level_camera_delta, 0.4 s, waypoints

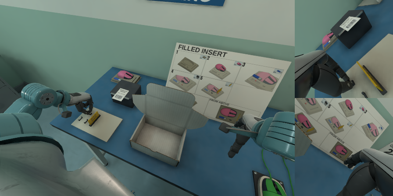R 282 380 181, 0 100 0, 59 0 81, 96, tips 15 -12 123, 21 106 124, 4 106 125. L -279 475 364, 0 100 0, -42 0 -91, 0, tips 15 -39 124, 17 -55 125, 6 -44 70. Base. Head 36 47. Camera 503, 0 73 69, 100 0 0

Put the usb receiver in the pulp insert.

R500500501 L501494500499500500501t501490497i502510496m500500495 B499500500
